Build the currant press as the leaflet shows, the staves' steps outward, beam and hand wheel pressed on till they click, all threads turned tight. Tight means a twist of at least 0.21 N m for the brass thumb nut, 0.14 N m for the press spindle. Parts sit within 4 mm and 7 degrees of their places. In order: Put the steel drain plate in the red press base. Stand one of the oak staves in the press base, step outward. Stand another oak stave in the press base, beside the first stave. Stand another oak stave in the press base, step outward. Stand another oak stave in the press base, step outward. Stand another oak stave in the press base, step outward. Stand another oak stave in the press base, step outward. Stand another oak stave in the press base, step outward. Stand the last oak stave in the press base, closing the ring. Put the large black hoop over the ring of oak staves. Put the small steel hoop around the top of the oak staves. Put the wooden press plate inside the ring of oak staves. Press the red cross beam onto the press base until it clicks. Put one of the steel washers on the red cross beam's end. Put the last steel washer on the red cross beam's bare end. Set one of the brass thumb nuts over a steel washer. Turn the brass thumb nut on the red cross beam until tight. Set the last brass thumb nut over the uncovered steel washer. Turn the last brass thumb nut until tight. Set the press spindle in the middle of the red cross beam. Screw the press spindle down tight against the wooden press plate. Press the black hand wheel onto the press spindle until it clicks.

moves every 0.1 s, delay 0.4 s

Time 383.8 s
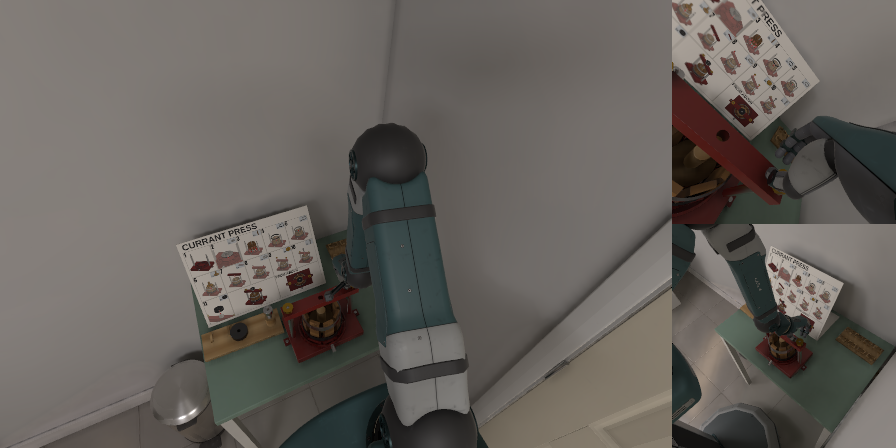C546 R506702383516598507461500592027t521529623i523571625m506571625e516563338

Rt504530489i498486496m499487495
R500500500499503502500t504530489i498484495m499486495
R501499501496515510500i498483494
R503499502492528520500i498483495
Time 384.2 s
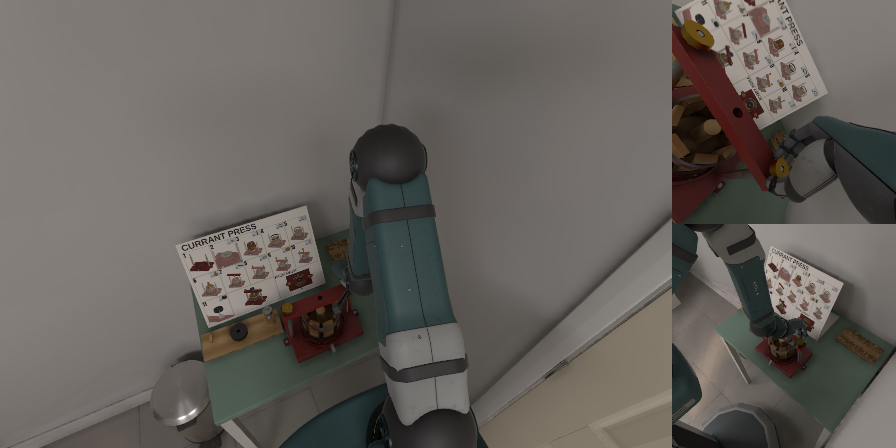C546 R508702382525596515449500586024t515527624i524567625m506567625e515563339

R503499502492536525500
R504499501495537526500
R504500500499537527500t507529488i497489496m501485494
R504501499502534526500
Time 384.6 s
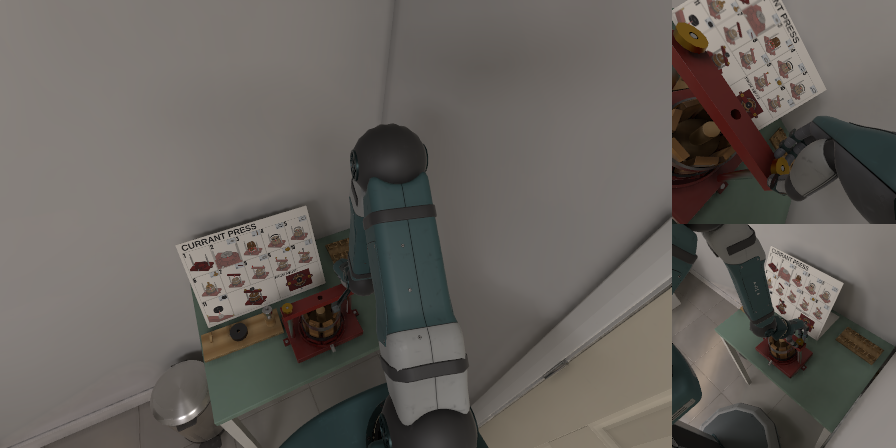C546 R508702382520597511456499590022t514530624i524567625m505566625e516563339

R504501498501522517500
hold
R502501499500502501500t505526489m498482493
hold
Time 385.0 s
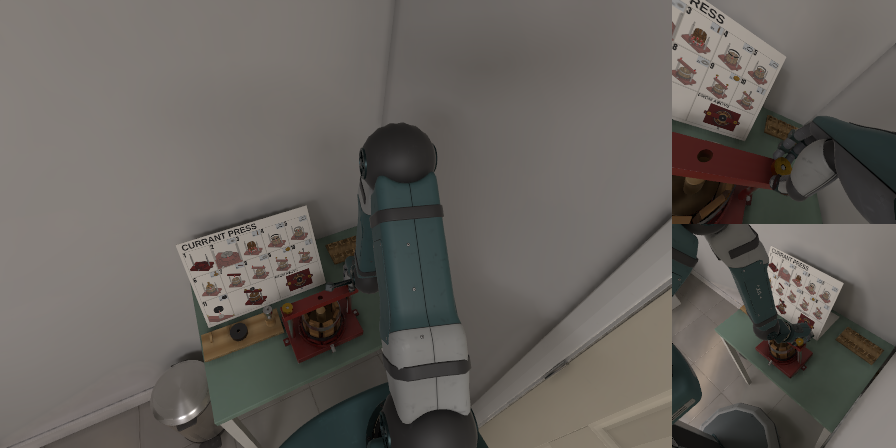C546 R508702382486599502507499600019t513531624i524562625m505568625e519563339

hold
R501501499499500500500t504521492i499492497m500487495
R500500500499497498500t501507498i500497499m500495499
R499500501498485489500t500499500i500501500m500501500
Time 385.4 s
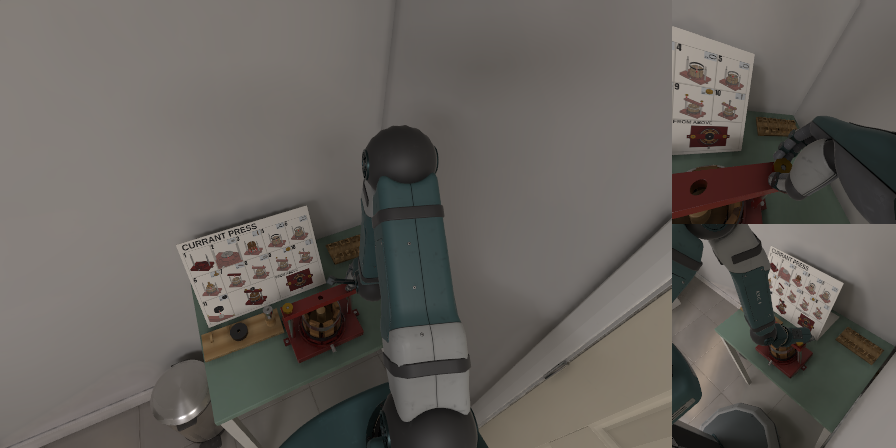C546 R508702382472596508526499597018t514532623i524562624m507568625e520565341

R498500501497472479500t500497500i500503500m500503500
R497500500499465474500t499496500i500505500m500505500
R497500500502463474500t499490500i500509500m501509500
R497501498506463474500t500490500i500510501m500504501
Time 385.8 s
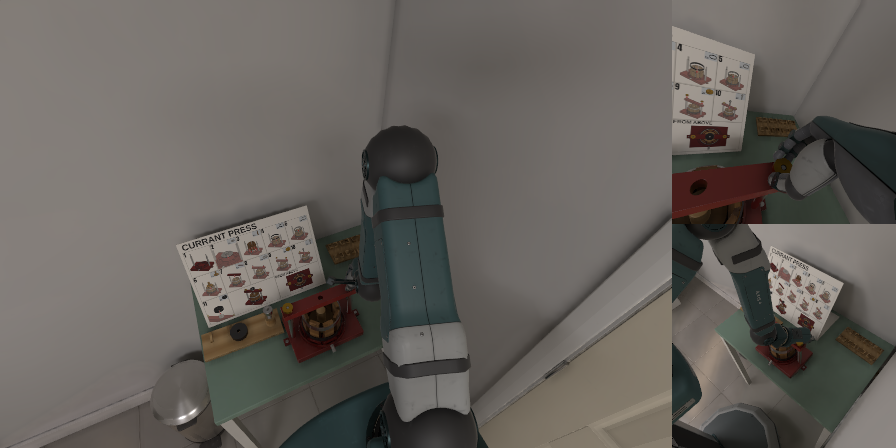C546 R508702382473596508525499597019t514531624i524562624m506568624e520565341

R497501497508466476500t501503501i500496501m500494501
R498501497506478485500t501511501i500490501m500489501
Ri500488500m500488500
Rt500506500m500494500
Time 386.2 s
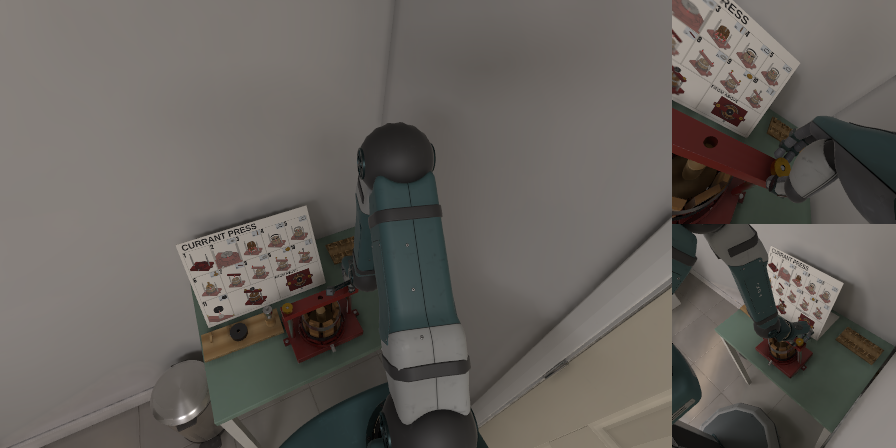C546 R508702382505600502480499598030t514526624i524568624m506573625e518563339

R501501500500500500500t500507498m500497499
Rt501519493i498489496m500492496
Rt503531487i497484494m499487493
Rt503533486i497481493m499485493
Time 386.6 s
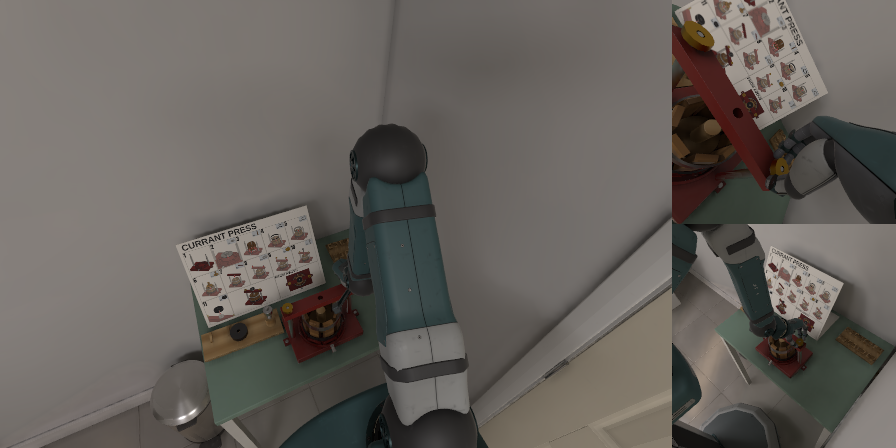C546 R508702382525596515449500586024t515528625i524566626m506567626e515563339

R501501500498503502500t503533486i497480493m499485493
R502500501495515510500
R503500502492528519500
R504500502492535524500t504529489i497482494m499485494
R505499501495537526500t507530488m499484494
